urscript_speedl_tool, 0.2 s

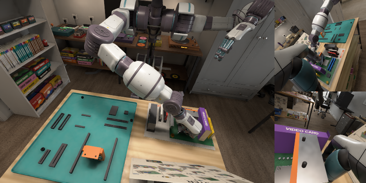R 324 635 380, 13 98 14, 78 -1 -62, 0, tips 24 48 152, 24 77 154, 9 56 79. L 526 309 705, 0 100 0, 75 0 66, 119, tips 21 12 152, 34 -127 155, 9 -129 155. Base. Camera 694, 4 67 74, 100 -7 0

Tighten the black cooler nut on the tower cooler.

speedl(in_tool([0.000, 0.000, 0.000, 0.00, 0.00, 0.00]), a=5) # right
rq_move(252) # right
set_thumb([0.003, -0.027, 0.002]) # right
set_index([-0.001, 0.026, 0.002]) # right
set_middle([0.000, 0.000, 0.000]) # right
speedl(in_tool([0.000, 0.000, 0.000, 0.00, 0.00, 0.00]), a=5) # left
rq_move(0) # left
set_thumb([0.000, 0.000, 0.000]) # left
set_index([0.000, 0.000, 0.000]) # left
set_middle([0.000, 0.000, 0.000]) # left
set_base([0.000, 0.000, 0.00])
